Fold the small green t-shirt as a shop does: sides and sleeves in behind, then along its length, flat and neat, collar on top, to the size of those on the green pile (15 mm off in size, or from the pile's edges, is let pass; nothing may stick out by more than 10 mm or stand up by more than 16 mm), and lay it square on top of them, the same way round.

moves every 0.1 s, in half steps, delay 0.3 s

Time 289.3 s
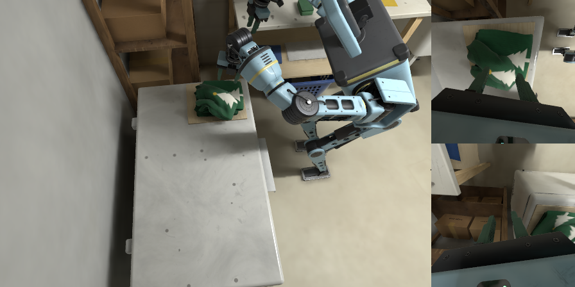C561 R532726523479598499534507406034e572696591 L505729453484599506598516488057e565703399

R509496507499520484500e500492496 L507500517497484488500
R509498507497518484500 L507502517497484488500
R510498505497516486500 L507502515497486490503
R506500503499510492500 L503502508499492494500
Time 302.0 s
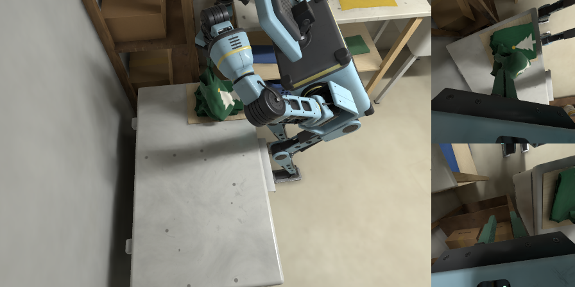C561 R503725523500600500510500400031e527695593 L489700447490599511588514455002e531678382

L508462495511522515500
L507462493511522515500
L505460492511522515500e516498479
L504458494511522515500
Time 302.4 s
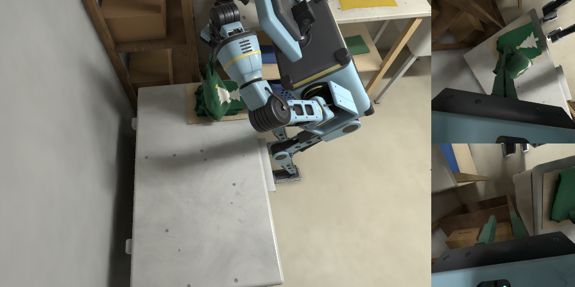C561 R503725523500600500510500400031e527695593 L491691445480596521577529443002e535678376

L504456494511522517500
L503456492511520515500e501510490
L501456492513518513500e493516493
L499454494515518511500
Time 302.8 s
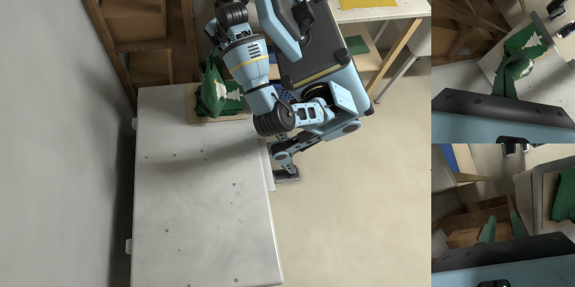C561 R503725523500600500510500400031e527695593 L493681444473590534560544433002e538678371

L500452494517518509500
L502450494519516508500
L500450494519516508500
L500452494517516507500
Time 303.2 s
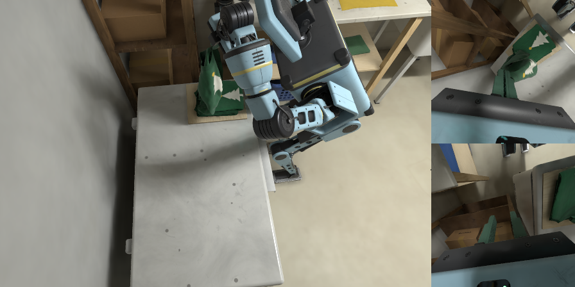C561 R503725523500600500510500400031e527695593 L493672442470584546547554430002e537680370

L500452496517516507500
L502450496517514507500
L502450494515514507500
L502452494515514507500
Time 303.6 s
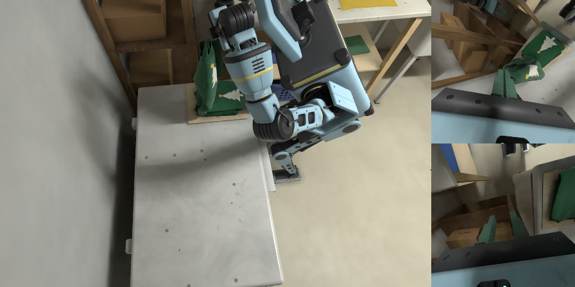C561 R503725523500600500510500400031e527695593 L493661441473575561535567434002e537681369

L500454496515514507500
L500454496515512507500
L502454496516512505500
L502454496514512505500e505484514
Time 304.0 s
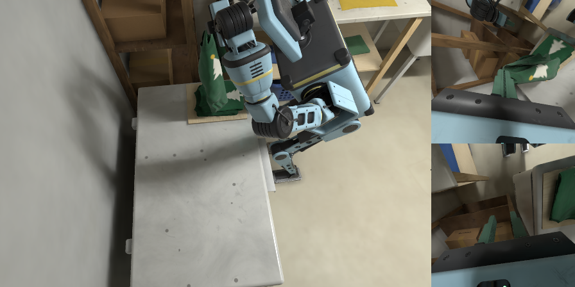C561 R503725523500600500510500400031e527695593 L494650439476565572523576439002e536680371

L500458494514512505500
L502462494512510505500
L500476498508506505500
hold
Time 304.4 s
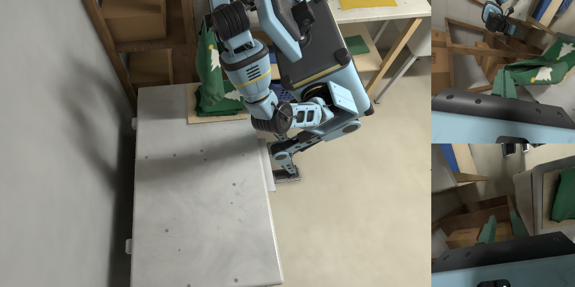C561 R503725523500600500510500400031e527695593 L494639438482554582513584447002e536676375

hold
hold
hold
hold
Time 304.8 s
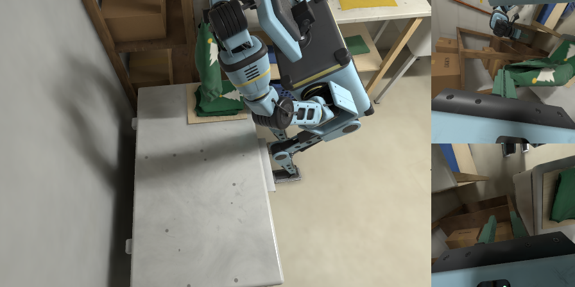C561 R503725523500600500510500400031e527695593 L494635438484550585509587451002e536675377

hold
hold
hold
hold
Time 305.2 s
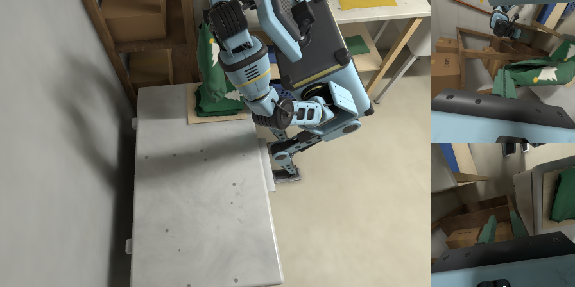C561 R503725523500600500510500400031e527695593 L494635438484550585509587451002e536676377

hold
hold
hold
hold
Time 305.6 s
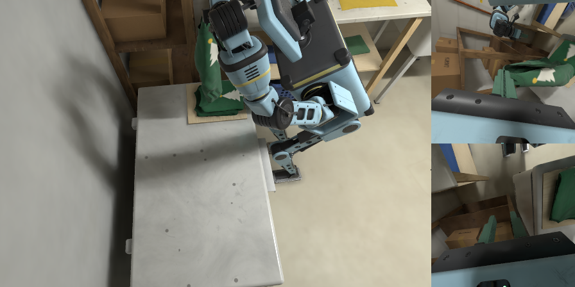C561 R503725523500600500510500400031e527695593 L494635438484550585509587451002e536676377

hold
hold
hold
hold
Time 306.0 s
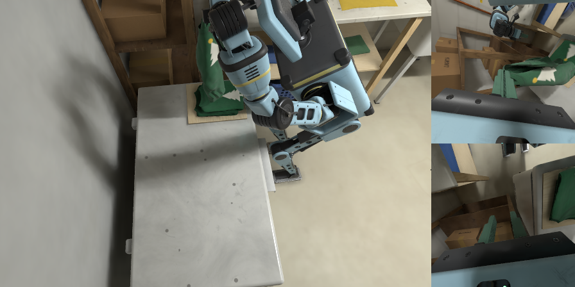C561 R503725523500600500510500400031e527695593 L494635438484550585509587451002e536676377

hold
hold
hold
hold
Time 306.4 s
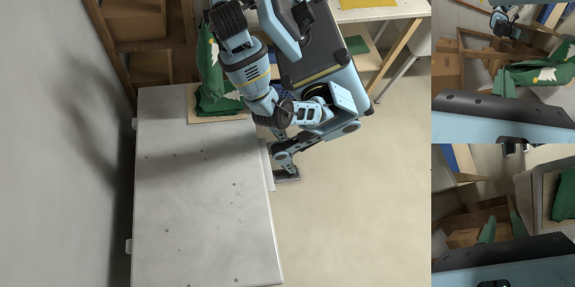C561 R503725523500600500510500400031e527695593 L494635438484550585509587451002e536676377

hold
hold
hold
hold
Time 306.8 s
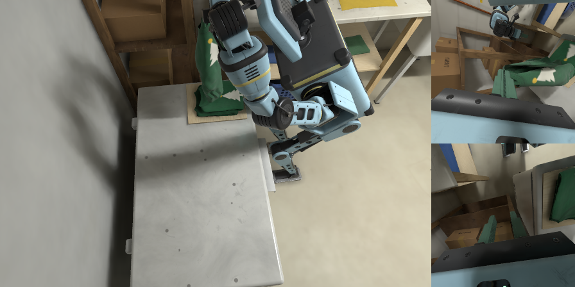C561 R503725523500600500510500400031e527695593 L494635438484550585509587451002e536676377

hold
hold
hold
hold
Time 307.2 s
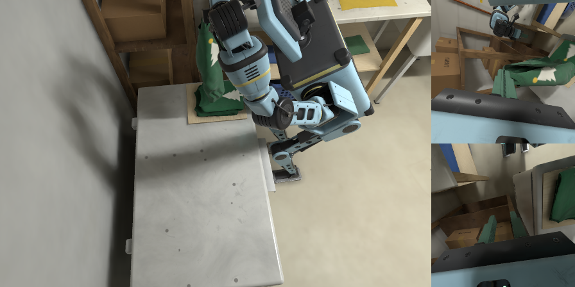C561 R503725523500600500510500400031e527695593 L494635438484550585509587451002e536676377

hold
hold
hold
hold
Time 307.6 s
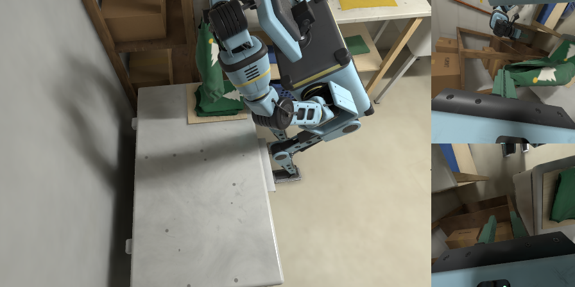C561 R503725523500600500510500400031e527695593 L494635438484550585509587451002e536676377

hold
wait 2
B500502500
B500507500
B499513500
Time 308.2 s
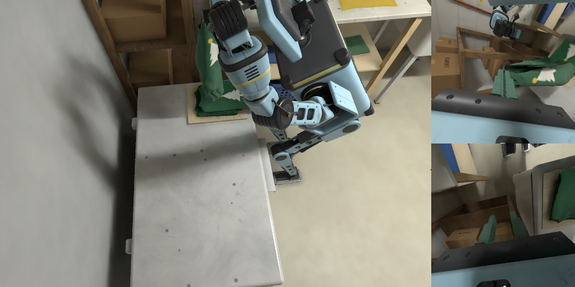C561 R503725523500600500510500400031e527695593 L494635438484550585509587451002e536676377

B499519500
B499524500
B500528500
B500530500
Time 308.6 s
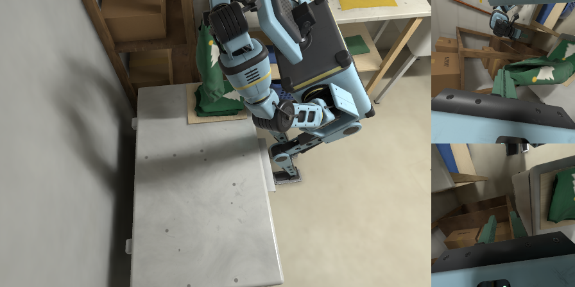C561 R504725518500600500510500400031e528695588 L495635433484550585509587451002e537676371

B499533500
B499534500
B499535500
B499534500
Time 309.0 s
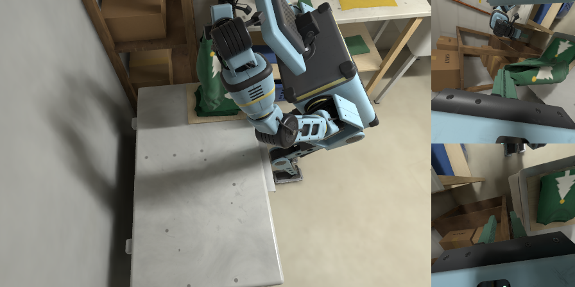C561 R505725507500600500510500400031e529695578 L496635421484550585509587451002e538676362

B499533500
B499530500
B499526500
B499522500
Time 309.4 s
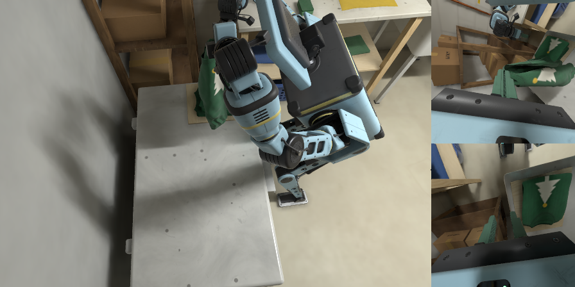C561 R507725491500600500510500400031e531695563 L498635406484550585509587451002e540676347

B500518500
B500512500
B500506500
hold
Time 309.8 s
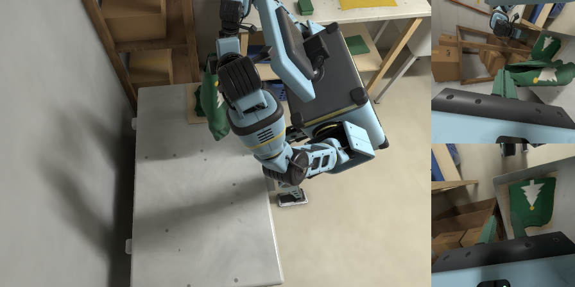C561 R508725480500600500510500400031e532695551 L499635395484550585509587451002e541676335

hold
hold
L500500498
hold
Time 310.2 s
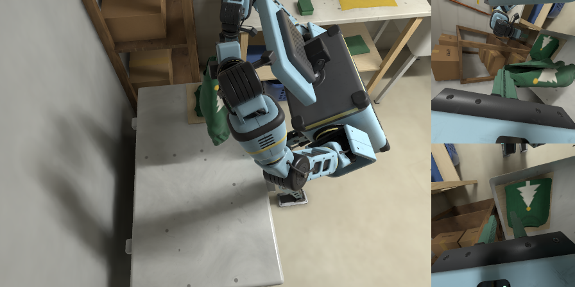C561 R508725478500600500510500400031e532695547 L499635392484550585509587451002e541676331

hold
hold
hold
hold
